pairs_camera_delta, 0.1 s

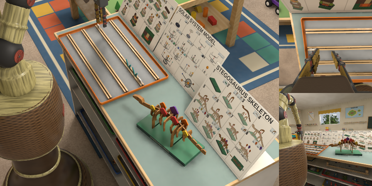R -208 -400 2211, 1 68 73, 50 63 -59, 46. Camera 1466, -1 -67 -74

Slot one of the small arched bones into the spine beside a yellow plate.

position x=-17 y=-23 z=+39 rotation rx=+0.5 ry=+4.7 rz=+5.2
